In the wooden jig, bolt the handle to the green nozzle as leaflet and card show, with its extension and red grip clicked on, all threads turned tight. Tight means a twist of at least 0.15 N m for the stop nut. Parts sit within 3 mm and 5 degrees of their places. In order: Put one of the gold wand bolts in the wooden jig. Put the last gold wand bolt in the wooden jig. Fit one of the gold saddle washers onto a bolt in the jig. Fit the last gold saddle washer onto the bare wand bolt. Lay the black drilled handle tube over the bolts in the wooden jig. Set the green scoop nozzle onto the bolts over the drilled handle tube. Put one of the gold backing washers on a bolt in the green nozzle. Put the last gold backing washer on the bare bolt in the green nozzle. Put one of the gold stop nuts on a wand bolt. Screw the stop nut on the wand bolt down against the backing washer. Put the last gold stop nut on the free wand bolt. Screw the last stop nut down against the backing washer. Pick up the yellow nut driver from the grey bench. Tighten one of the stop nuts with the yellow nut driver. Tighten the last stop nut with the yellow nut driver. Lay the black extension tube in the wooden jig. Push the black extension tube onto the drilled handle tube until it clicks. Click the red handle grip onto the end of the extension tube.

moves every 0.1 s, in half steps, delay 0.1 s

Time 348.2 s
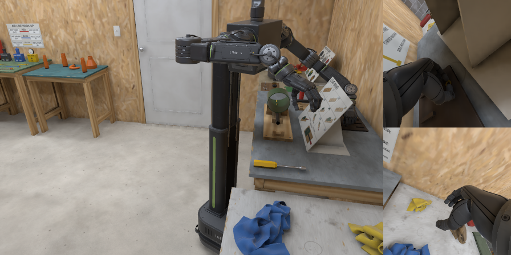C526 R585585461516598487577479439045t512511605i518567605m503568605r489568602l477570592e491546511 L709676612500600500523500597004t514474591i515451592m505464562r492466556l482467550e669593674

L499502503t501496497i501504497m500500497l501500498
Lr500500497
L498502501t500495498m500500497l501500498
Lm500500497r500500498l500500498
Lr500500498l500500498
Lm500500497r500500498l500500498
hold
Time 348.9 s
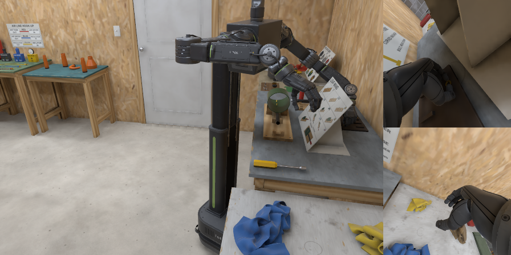C526 R585585462516598487577479439045t512511605i518567605m503568605r489568602l477570592e491546511 L709676612500600500523500597004t515474590i515451591m505464557r492466552l482467546e669594674

Lm500499498r500500498l500499498
hold
hold
L499492503
L499486503t500496499i500504499r500499499l500499500
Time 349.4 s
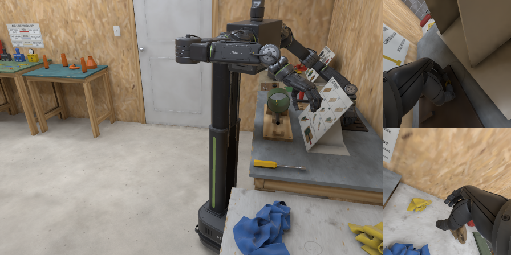C526 R585585462516598487577479439045t512511605i518567605m503568605r489568602l477570592e491546511 L709676612500600500523500597005t514474590i515451591m505463554r492467550l482466544e669594674

Lt500497499i500503499
L498492501m500500501r500498500
Ll500500501
Lm500500502r500500501
hold
hold
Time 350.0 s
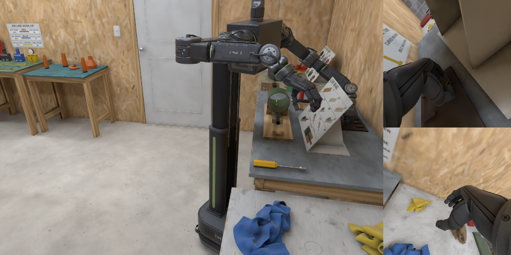C526 R585585462516598487577479439045t512511605i518567605m503568605r489568602l477570592e491546511 L709675612500600500523500597005t514474591i515451592m505463556r492465550l482466545e669593675

L499484503
L497468508
L494458528503504501500
L489456550504510503500
L486456571504512505500
L484456586504514505500
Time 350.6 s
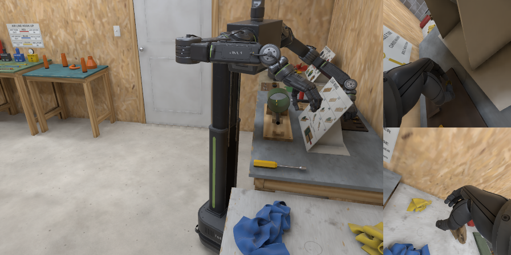C526 R585585461516598487577479439045t512511605i518567605m503568605r489568602l477570592e491546511 L708669615500600501526499597005t514474591i515451592m505463556r492465550l482466545e669588680

L480458595504516505500
L480460599504516505500
L478462600504516505500
L478462600504516505500
L474460597504516505500
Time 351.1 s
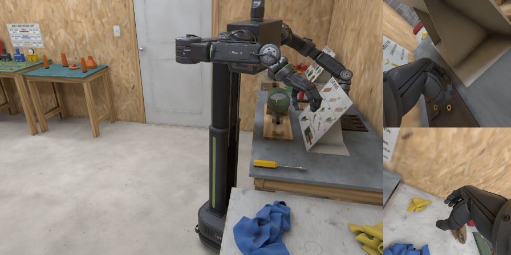C526 R585585462516598487577479439045t512511605i518567605m503568605r489568602l477570592e491546511 L704660635498600505536497593005t514474591i515451592m505463556r492465550l482466545e667578693

L472460596504516503500
L464460595502516504500
L459462594502516504500
L453462590502516504500
L449462587502516504500
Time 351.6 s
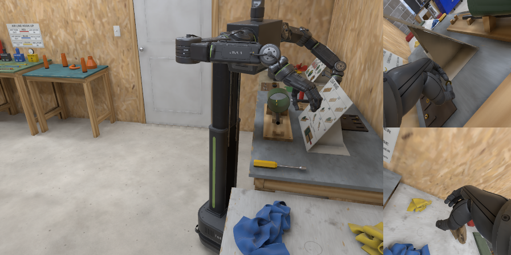C526 R585585462516598487577479439045t512511605i518567605m503568605r489568602l477570592e491546511 L698652655497600507547495588005t514474591i515451592m505463556r492465550l482466545e663564703

L441462585499514503500
L434464579499514503500
L427466574499514503500e478418513
L419468567499516503500e474422511
L411472559498514501500e470428511
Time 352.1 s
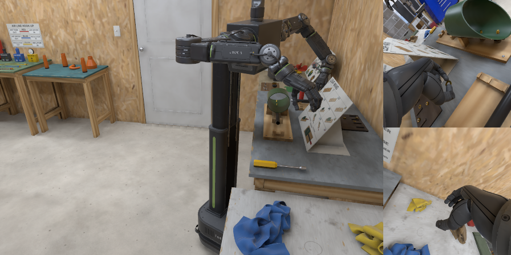C526 R585585462516598487577479439045t512511605i518567605m503568605r489568602l477570592e491546511 L686644673496600508556496583005t514474591i515451592m505463556r492465550l482466545e659545708

L405476551498514501500
L400484542498514501500
L398490532496514502500
L394498521496514502500e470468511
L392504511496514500500e467480514
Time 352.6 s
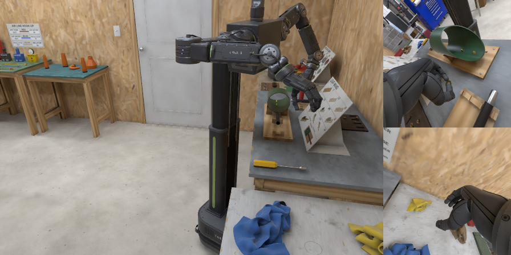C526 R585585462516598487577479439045t512511605i518567605m503568605r489568602l477570592e491546511 L666639683497600506565497576005t514474591i515451592m505463556r492465550l482466545e653531710

L391510500496514500500e471490514
L392516493496514500500e479496512
L395520489495514498500e490504507
L398528488495512498500
L412544490495512498500
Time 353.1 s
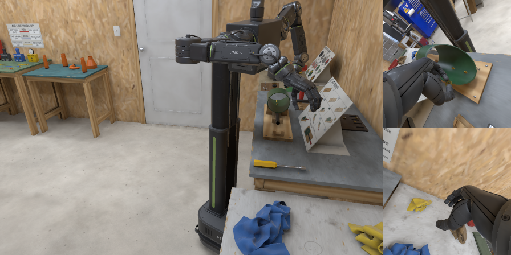C526 R585585462516598487577479439045t512511605i518567605m503568605r489568602l477570592e491546511 L643642683499600504572499569005t514474591i515451592m505463556r492465550l482466545e647528712

L429562492496510500500
L458572496
L479572499
L494550501
hold
